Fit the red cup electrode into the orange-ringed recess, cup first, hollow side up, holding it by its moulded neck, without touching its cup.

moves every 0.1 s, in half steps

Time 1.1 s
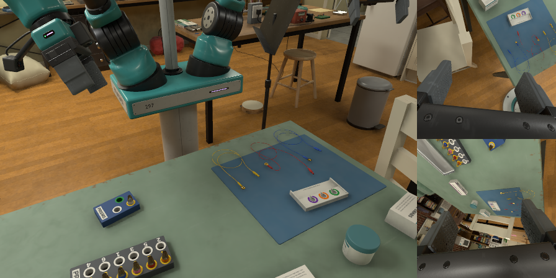C533 R448551371547584473485538591094 L602537435497576435401506512094

R500500500500500500497
R516506503499492504500
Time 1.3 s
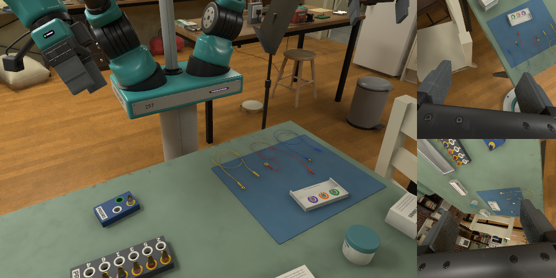C533 R448552371547584473484538591091 L602537435497576435401506512094

R542514507496482507500
R567522514492470510500
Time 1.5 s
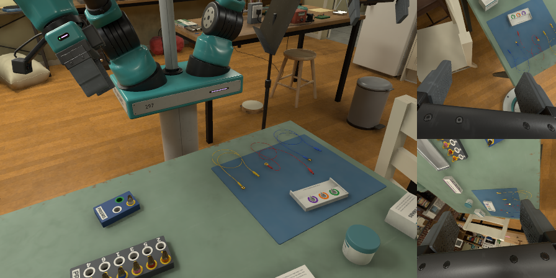C533 R454554373546585476475539589091 L602537435497576435401506512094

R587528518489458513495
R595534519488454517500
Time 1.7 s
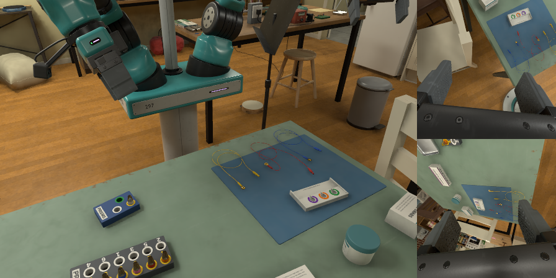C533 R464557375545587480458541581086 L602537435497576435401506512094

R597536519487452519500
R597536519488450517497
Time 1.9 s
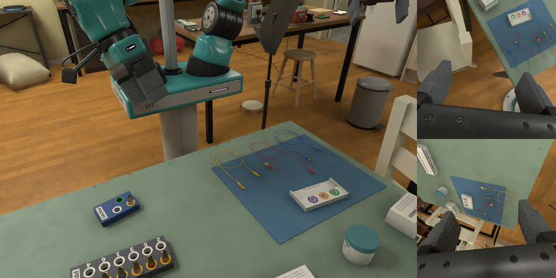C533 R475561377542589484440541569083 L602537435497576435401506512094

R597536519488448517495
R593538518487448519500
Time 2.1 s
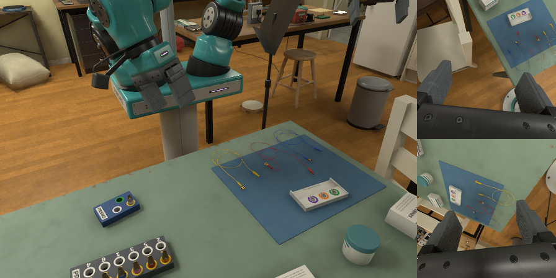C533 R485565379538591488425539554081 L602537435497576435401506512094

R597542519486446518497
R594544521486444518500
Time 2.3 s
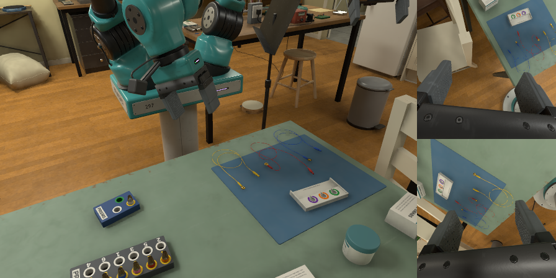C533 R496570382534594490413535534078 L602537435497576435401506512094

R586542520487446521497
R585546517487444521500
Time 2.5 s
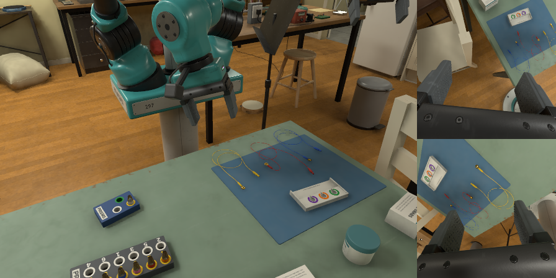C533 R505575384528596492405529513075 L602537435497576435401506512094

R582548519485442520500
R578548519485442520500
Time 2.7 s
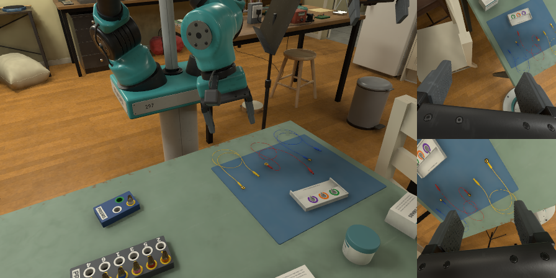C533 R514580386522597492403521490075 L602537435497576435401506512094

R573548520486444518495
R566548517486446518500
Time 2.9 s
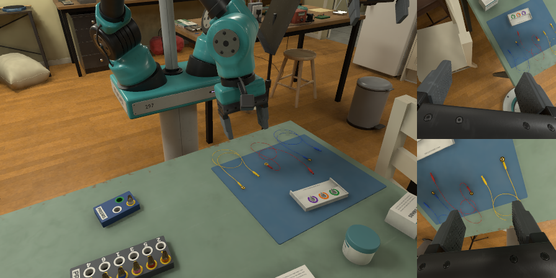C533 R522585388517598491406513468070 L602537435497576435401506512094

R556546516487448519500
R542538512489458515500
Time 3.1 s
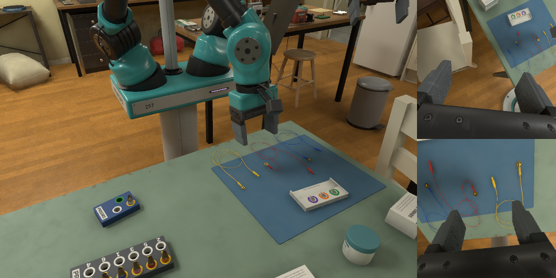C533 R528590390512599489413505451070 L602537435497576435401506512094

R528528509492470510500
R516516508496482505500
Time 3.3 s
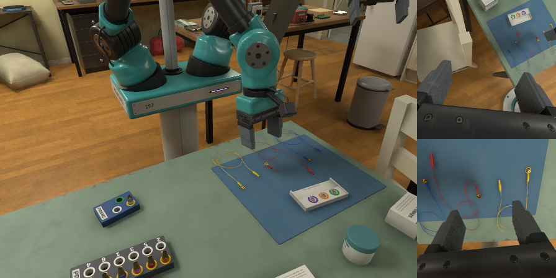C533 R530593391509599488418501442070 L602537435497576435401506512094

hold
hold
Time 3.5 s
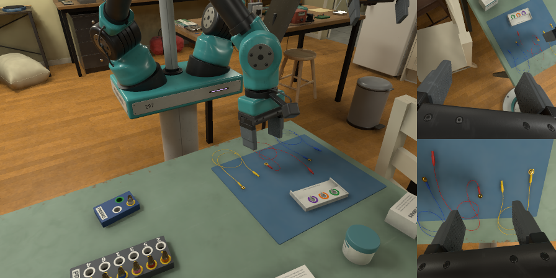C533 R531593391509599488419500441070 L602537435497576435401506512094

R501500498500500500472
R511512493
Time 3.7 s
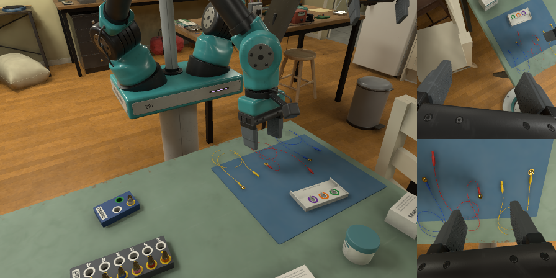C533 R531594391509599488419500441061 L602537435497576435401506512094

R519526487500500500460
R525536483500500500460
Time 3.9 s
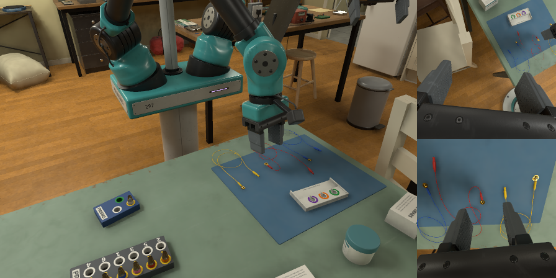C533 R533597389509599488419500441043 L602537435497576435401506512094

R527542482500502500467
R524544485
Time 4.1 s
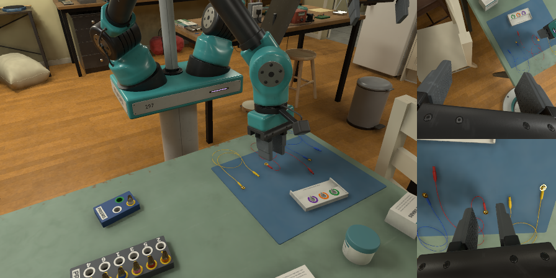C533 R536602387509599488419500442025 L602537435497576435401506512094

R519542487
R513534492
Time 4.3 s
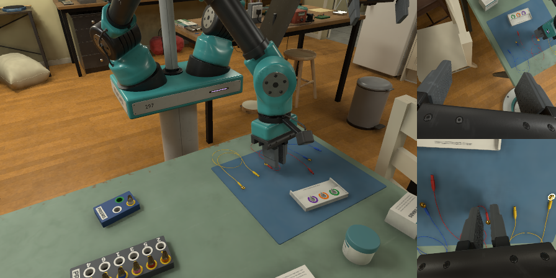C533 R538607386509599488419500442014 L602537435497576435401506512094

R508524494
R503512497
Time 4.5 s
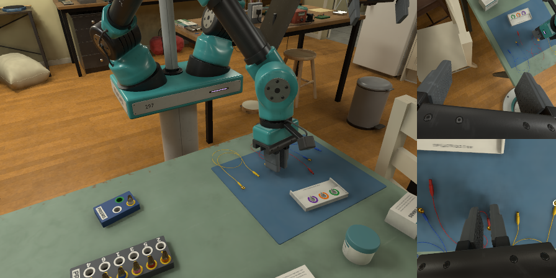C533 R539609386509599488419500442014 L602537435497576435401506512094

hold
hold
R500506500
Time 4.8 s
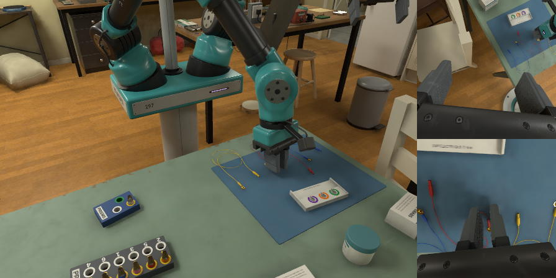C533 R539609386509599488419500442014 L602537435497576435401506512094

R500510500
R500510500500502500500
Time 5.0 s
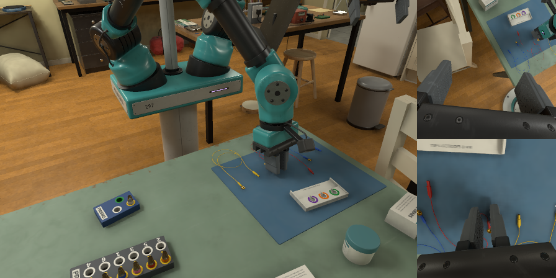C533 R539610386509599488419500442014 L602537435497576435401506512094

R500506500
hold
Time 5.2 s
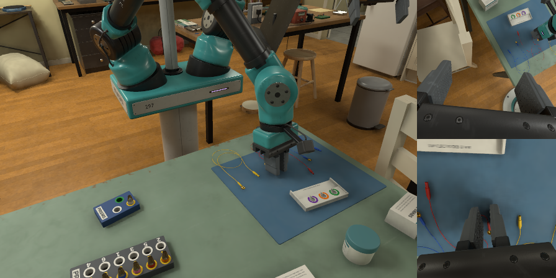C533 R539611386509599488418500442014 L602537435497576435401506512094

hold
R500500500500500500486
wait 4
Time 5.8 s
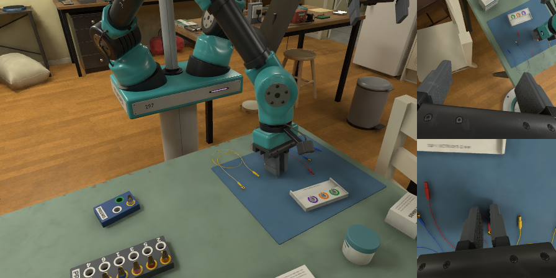C533 R539611386509599488418500442014 L602537435497576435401506512094

hold
hold
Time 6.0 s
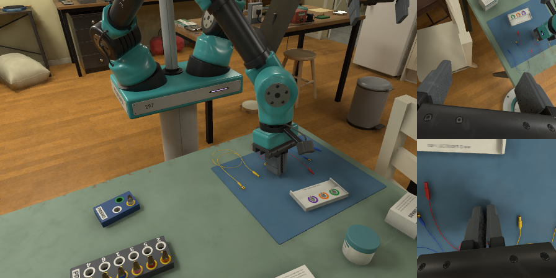C533 R539611386509599488418500442004 L602537435497576435401506512094

hold
hold
hold
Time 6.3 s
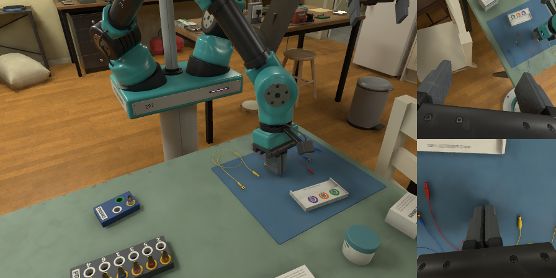C533 R539611386509599488418500442003 L602537435497576435401506512094

R503486499500494500500
R505472497500484500500
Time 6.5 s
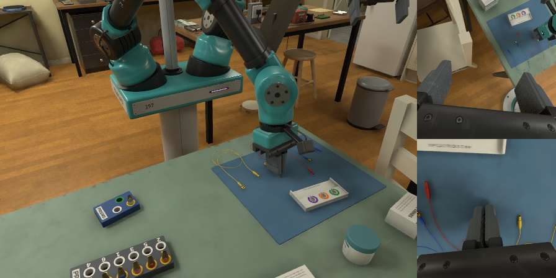C533 R539610385509599488419500441003 L602537435497576435401506512094

R509468499500466500500
R513476498500446500500
